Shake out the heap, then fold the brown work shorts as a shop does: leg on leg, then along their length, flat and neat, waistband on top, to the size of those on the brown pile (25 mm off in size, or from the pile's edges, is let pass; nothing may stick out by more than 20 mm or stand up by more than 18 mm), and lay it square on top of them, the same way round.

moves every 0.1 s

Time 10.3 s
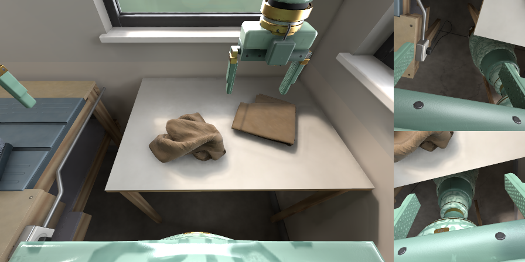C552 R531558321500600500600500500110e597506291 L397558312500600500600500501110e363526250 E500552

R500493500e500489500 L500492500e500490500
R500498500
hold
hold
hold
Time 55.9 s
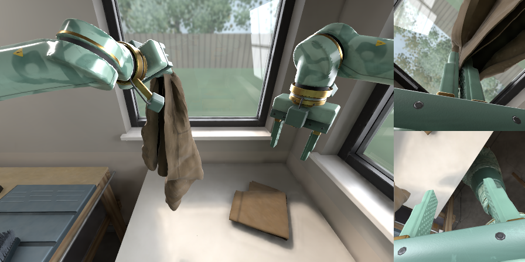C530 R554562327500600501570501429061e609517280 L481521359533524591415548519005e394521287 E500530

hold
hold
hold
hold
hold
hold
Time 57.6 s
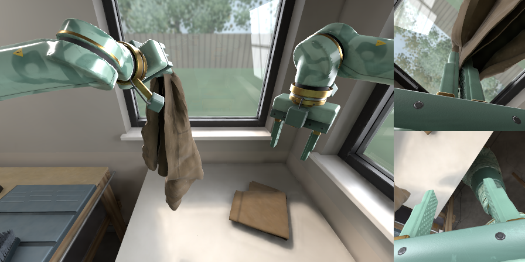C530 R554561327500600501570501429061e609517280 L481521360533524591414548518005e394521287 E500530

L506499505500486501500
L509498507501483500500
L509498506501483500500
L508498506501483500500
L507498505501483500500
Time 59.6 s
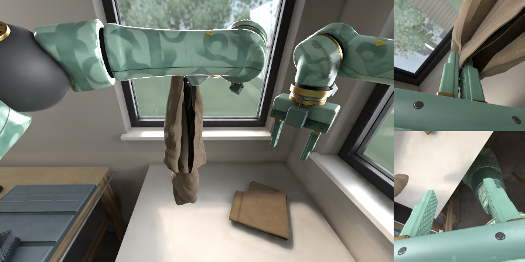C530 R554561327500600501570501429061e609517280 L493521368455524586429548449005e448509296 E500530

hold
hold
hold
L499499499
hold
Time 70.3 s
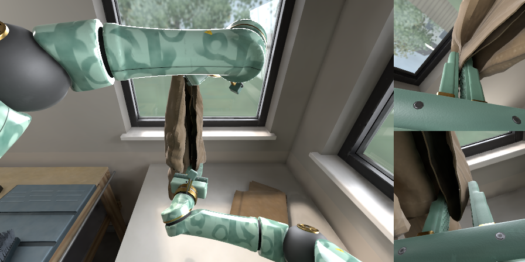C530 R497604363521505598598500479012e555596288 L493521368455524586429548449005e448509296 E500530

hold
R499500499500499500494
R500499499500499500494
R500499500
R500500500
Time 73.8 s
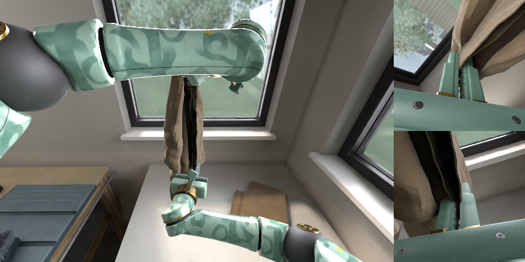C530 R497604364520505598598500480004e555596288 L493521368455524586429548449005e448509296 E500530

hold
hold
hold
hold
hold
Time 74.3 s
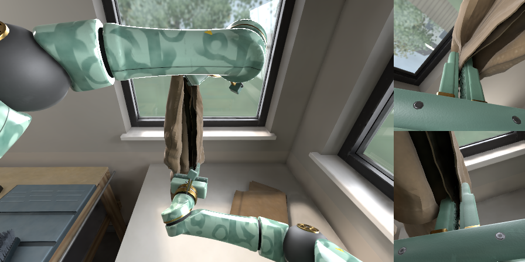C530 R497604364520505598598500480004e555596288 L493521368455524586429548449005e448509296 E500530

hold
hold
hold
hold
R507498498498498495500 L493501497499499497500
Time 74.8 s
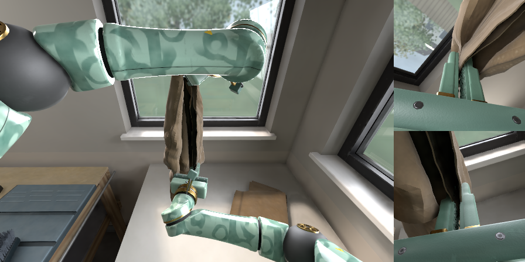C530 R497604364520505598598500480004e555596288 L493521367455525586429548449005e448509296 E500530

R513496497495495491500 L487503496498499494500
R516495497494494489500 L484503495498499493500
R516495497494494489500 L484504495498499493500
R517496497495494489500e527488505 L483504495498499493500
R517496496495494489500e527487505 L483504496498499492500
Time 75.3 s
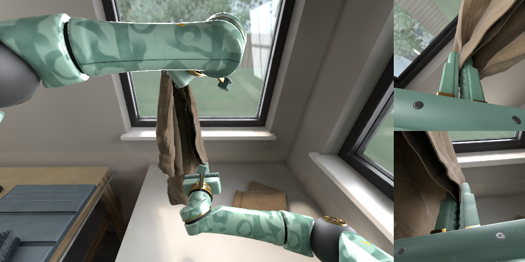C530 R506602362511512599597479492004e569592290 L484523366457533584436555446005e439508296 E500530

R516495497494494490500e526486504 L484505496498499492500
R515494497494494490500e524486503 L485506495498499492500
R515493497495494489500e523485503 L485506495499499492500
R515494496494494489500e523484502 L485506495498499493500
R516494496494494489500e523484501 L485506495498499493500
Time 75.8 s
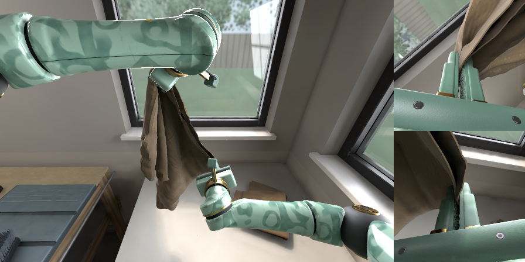C530 R514600360503521598591460506004e582584292 L476526364461542582445561443005e428508295 E500530

R516493497494495490500e522482501 L485506495498499492500
R515492497494495490500 L486509495498500492500
R514490497495494489500 L487509495498500492500
R513490497495494489500 L487510496498499492500
R514490497494494489500 L487510495498499493500
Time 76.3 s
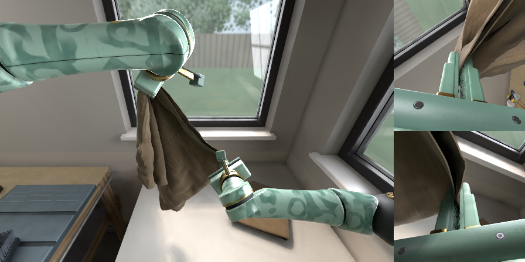C530 R521595359498530595581444520004e593575292 L469531362467550580455567440005e418510294 E500530

R514490497494494490500 L488510495498499493500
R514489496494494490500 L488510495499499492500
R512488496494494489500 L489511495499499492500
R511487497494494489500 L490512495498499492500
R511487497494494490500e512477498 L490513495498499493500
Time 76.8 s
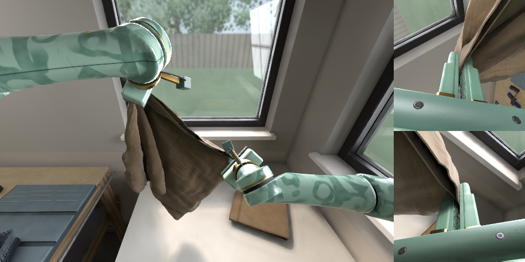C530 R528590357494541591565433535004e602564291 L463538360474557578466570437005e409514293 E500530

R511487497495494490500e511475498 L490514495498499493500
R511487497495494489500e510479497 L491513495498500492500
R511486497494494489500e510480496 L492513495498500492500
R509485496494494489500 L492514495498499492500
R508484496494494489500 L493515495498499493500
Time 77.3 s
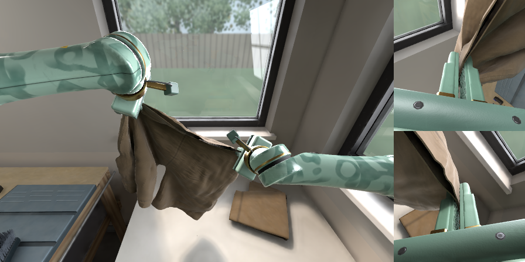C530 R533583356493551586546426548004e607553289 L459545358481563576476572435005e401519291 E500530

R508484496494494489500 L495515495498499493500
R508484497494495490500 L495515495499499492500
R508484497494495490500 L495516495498499492500
R507484496495494489500 L495515495498500492500
R506484496495494489500 L497515494498500492500
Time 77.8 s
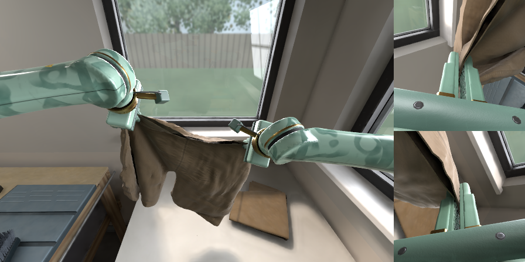C530 R537575354495561579526424560004e609544287 L456554355490567573487572432005e394525289 E500530

R505483496494494489500 L498516494499499492500
R504482497494494489500 L499517495498499493500
R503483497494494490500 L499516495498499493500
R503483497494494490500 L499516495498499493500
R503483496495494490500 L499515495499500493500
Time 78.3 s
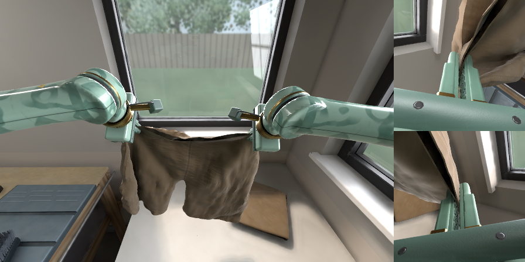C530 R539566353499569572504428569004e608535287 L456562353498571571498571429005e389531287 E500530

R502488497 L500510496499500495500
R501495499499499498500
hold
hold
L500499500
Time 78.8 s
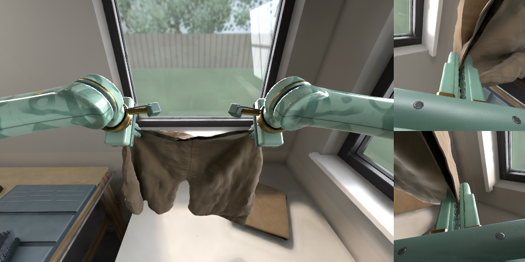C530 R539564353500571571500429571004e607533287 L456564352500571570500570429005e388533286 E500530

hold
L499499499
hold
hold
hold
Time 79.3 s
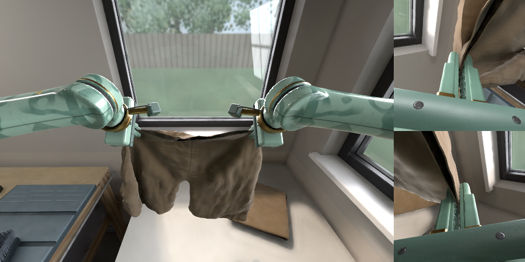C530 R539564353500571571500429571004e607533288 L456564353500571570500570429005e388533286 E500530

hold
hold
hold
hold
hold
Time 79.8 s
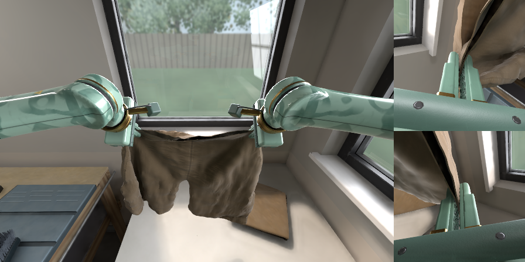C530 R539564353500571571500429571004e607533288 L456564353500571570500570429005e388533286 E500530

hold
hold
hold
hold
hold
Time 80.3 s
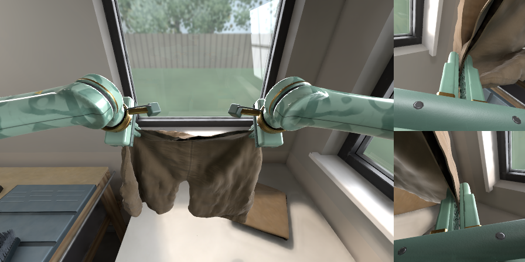C530 R539564353500571571500429571004e607533288 L456564353500571570500570429005e388533286 E500530

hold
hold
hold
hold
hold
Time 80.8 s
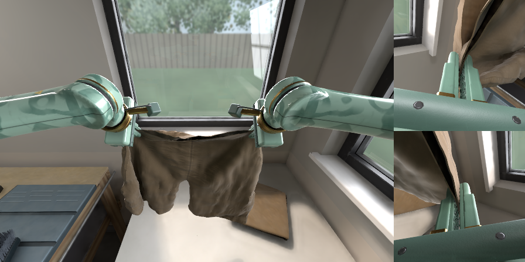C530 R539564353500571571500429571004e607533288 L456564353500571570500570429005e388533286 E500530

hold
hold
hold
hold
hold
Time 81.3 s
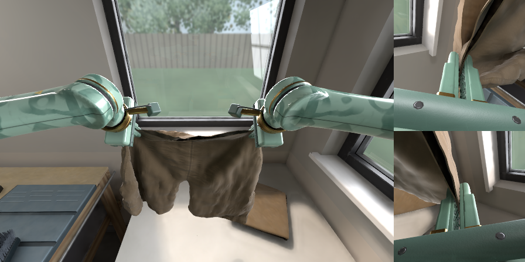C530 R539564353500571571500429571004e607533288 L456564353500571570500570429005e388533286 E500530

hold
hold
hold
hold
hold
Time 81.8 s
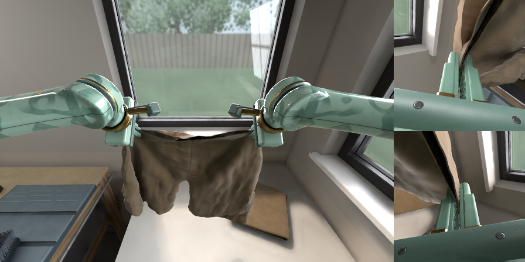C530 R539564353500571571500429571004e607533288 L456564353500571570500570429005e388533286 E500530

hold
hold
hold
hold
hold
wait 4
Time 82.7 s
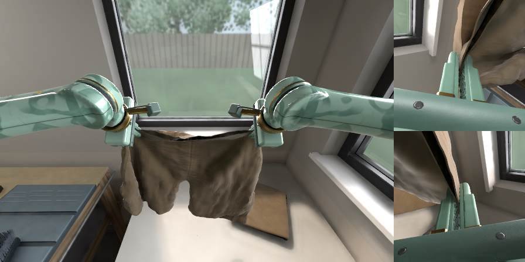C530 R539564353500571571500429571004e607533288 L456564353500571570500570429005e388533286 E500530

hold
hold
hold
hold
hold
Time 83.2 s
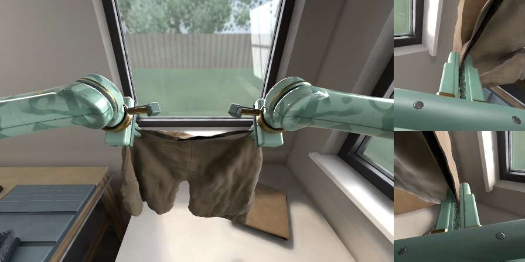C530 R539564353500571571500429571004e607533288 L456564353500571570500570429005e388533286 E500530

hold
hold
R503485499500500499500 L498485499
R505473499 L496473500501500500500
R503477499 L497478499
L499491498
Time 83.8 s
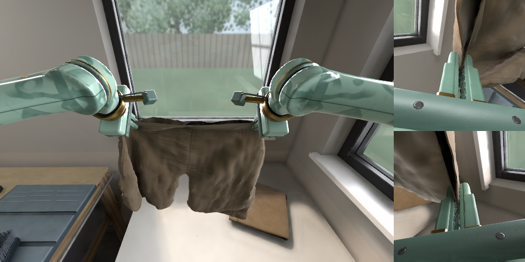C530 R540557353500571571499429571004e607529287 L455557353500571571500571429005e388530286 E500530

hold
hold
hold
R501528521 L499528522
R501548535 L499547536
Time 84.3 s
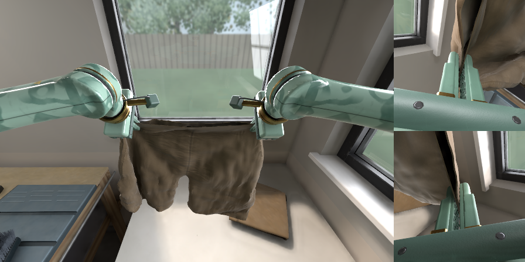C530 R540564358500571571500429571004e607531289 L455564359500571571500571429005e388532288 E500530

R501517512 L500516512
R501471481 L499472480
R501487488 L499487488
R501526512e494514507 L499525513
R500511506e498503502 L500511507
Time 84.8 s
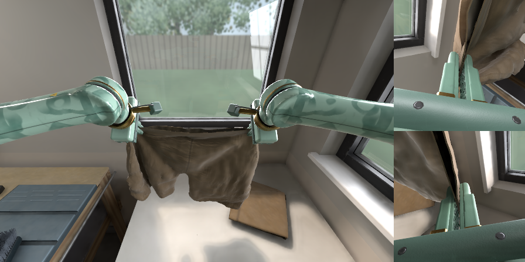C530 R541568361501571571500429571004e606535292 L455568362500570571500571430005e389536291 E500530

R501473487 L499475486
R501489495 L499490495
R501527513 L500526514
R500510503 L500509503
R500468480 L499468478
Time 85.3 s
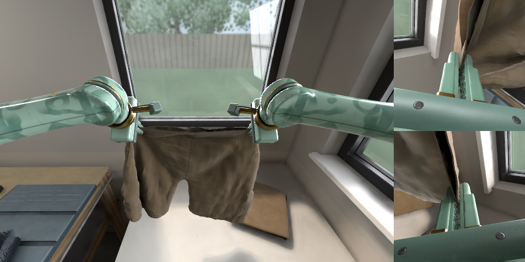C530 R540564358500571571500429571004e606535289 L455564358500570571500571430005e389537287 E500530

R500461473 L499463472
R501481481 L499482481
hold
hold
hold
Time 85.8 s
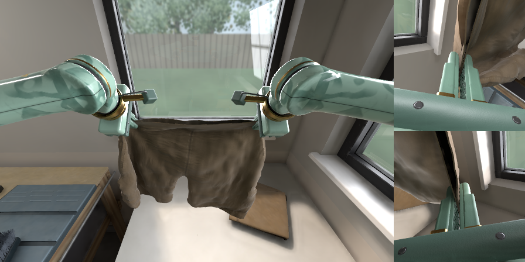C530 R541557353500571571500429571004e607529286 L455557353500570571500571430005e388531285 E500530

hold
hold
hold
hold
hold
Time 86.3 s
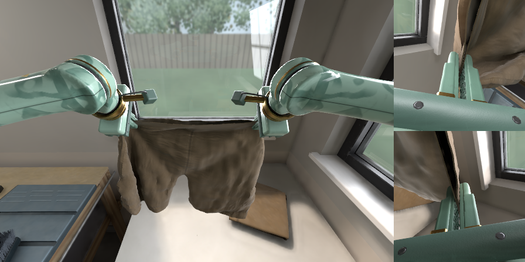C530 R541557353500571571499429571004e607529287 L455557353500570571500571430005e388531286 E500530

hold
hold
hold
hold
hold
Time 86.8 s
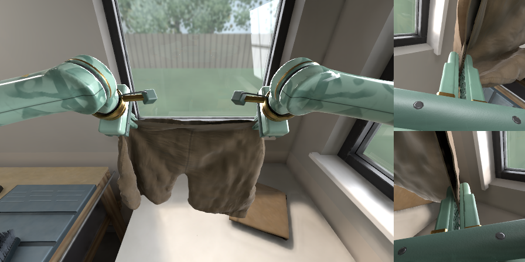C530 R541557353500571571499429571004e607529287 L455557353500570571500571430005e388531286 E500530

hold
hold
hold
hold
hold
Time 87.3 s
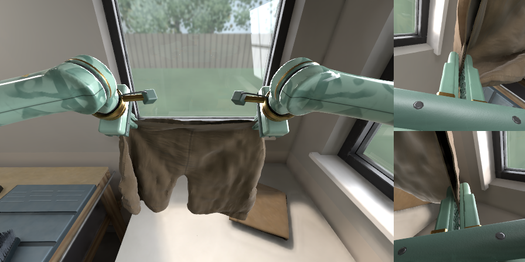C530 R541557353500571571499429571004e607529287 L455557353500571571500571429005e388531286 E500530

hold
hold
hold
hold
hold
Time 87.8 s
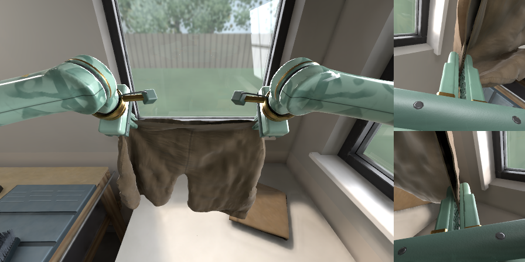C530 R541557353500571571499429571004e607529287 L455557353500571571500571429005e388531286 E500530

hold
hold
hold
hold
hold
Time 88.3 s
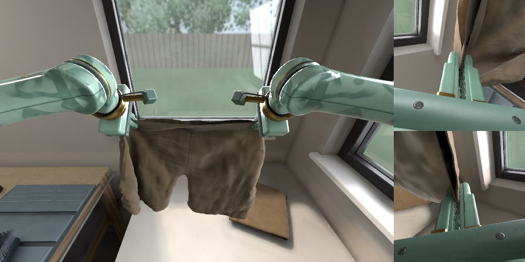C530 R541557353500571571499429571004e607529287 L455557353500571571500571429005e388531286 E500530

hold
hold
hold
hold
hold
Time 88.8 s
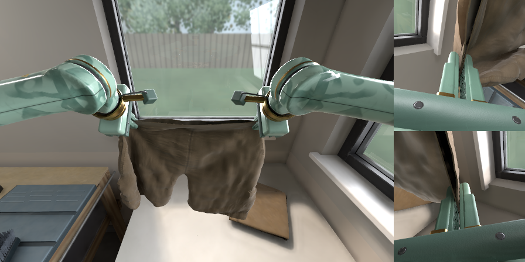C530 R541557353500571571499429571004e607529287 L455557353500571571500571429005e388531286 E500530

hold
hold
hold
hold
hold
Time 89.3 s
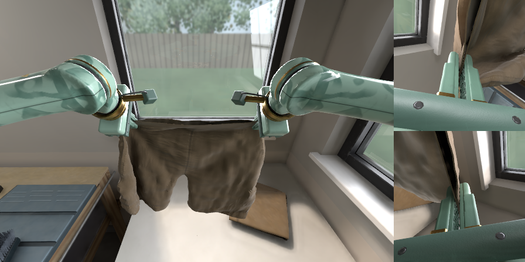C530 R541557353500571571499429571004e607529287 L455557353500571571500571429005e388531286 E500530

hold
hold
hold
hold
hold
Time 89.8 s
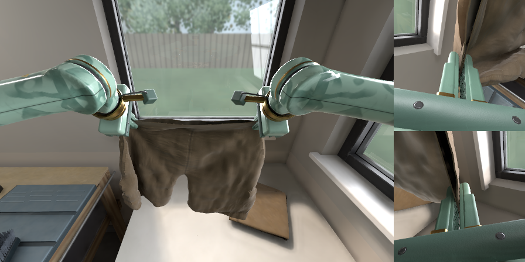C530 R541557353500571571499429571004e607529287 L455557353500571571500571429005e388531286 E500530

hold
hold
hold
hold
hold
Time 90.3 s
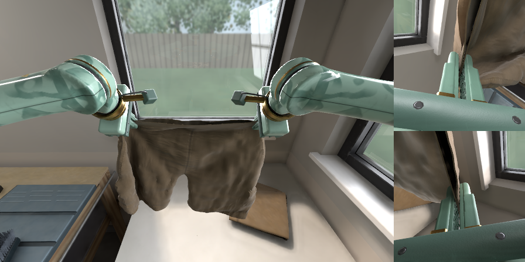C530 R541557353500571571499429571004e607529287 L455557353500571571500571429005e388531286 E500530

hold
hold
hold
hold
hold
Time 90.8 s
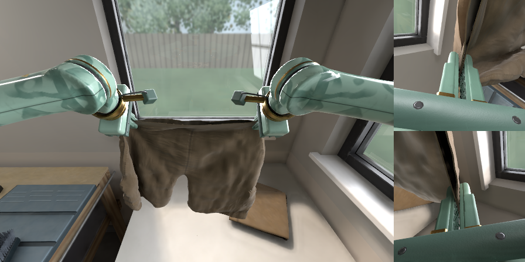C530 R541557353500571571499429571004e607529287 L455557353500571571500571429005e388531286 E500530

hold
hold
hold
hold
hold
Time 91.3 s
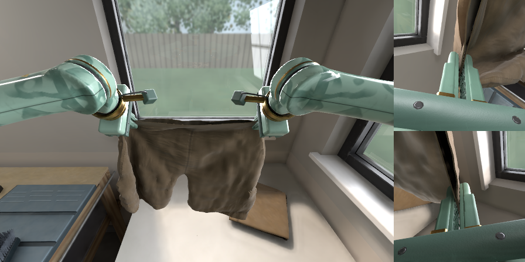C530 R541557353500571571499429571004e607529287 L455557353500571571500571429005e388531286 E500530

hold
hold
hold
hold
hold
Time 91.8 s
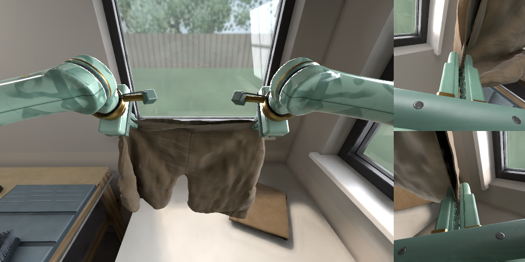C530 R541557353500571571499429571004e607529287 L455557353500571571500571429005e388531286 E500530

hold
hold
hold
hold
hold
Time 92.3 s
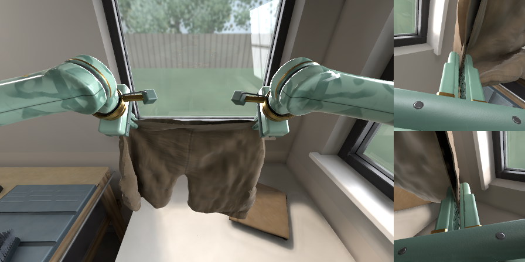C530 R541557353500571571499429571004e607529287 L455557353500571571500571429005e388531286 E500530

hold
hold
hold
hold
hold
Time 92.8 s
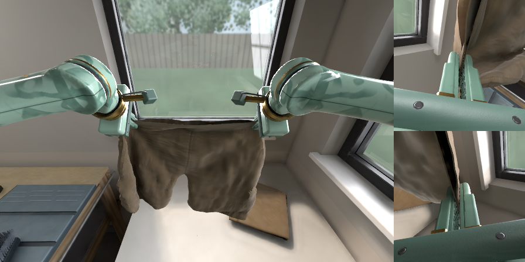C530 R541557353500571571499429571004e607529287 L455557353500571571500571429005e388531286 E500530

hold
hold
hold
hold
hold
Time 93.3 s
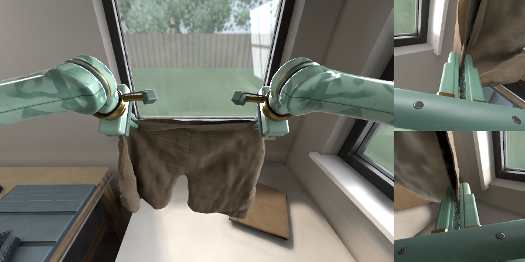C530 R541557353500571571499429571004e607529287 L455557353500571571500571429005e388531286 E500530

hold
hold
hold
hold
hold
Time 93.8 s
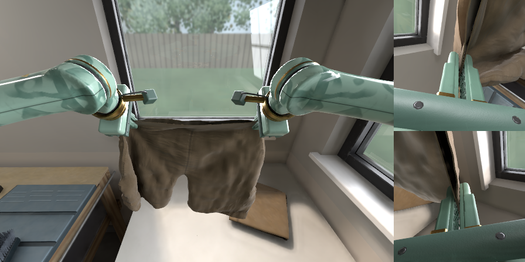C530 R541557353500571571499429571004e607529287 L455557353500571571500571429005e388531286 E500530

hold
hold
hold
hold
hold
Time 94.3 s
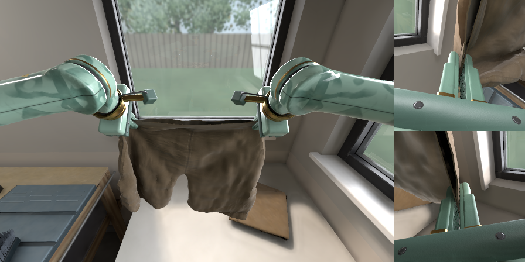C530 R541557353500571571499429571004e607529287 L455557353500571571500571429005e388531286 E500530

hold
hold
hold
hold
R494506519504500500500 L494506520504500500500e499507501
R488514540509500500500 L488513540509500500500
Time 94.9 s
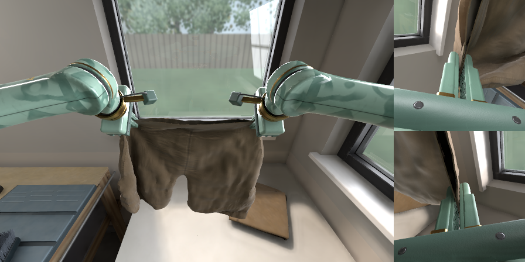C530 R539558358500568573500427568004e606530289 L453558358500568573500573432005e387532287 E500530

R484519552511500500500 L483517552511500500500
R484518553511500500500 L483517553512499500500
R485517551512500500500 L484516551512500500500
R486516549512500500500 L485515548512500500500
R486516548512500500500e472518516 L484515548512500500500
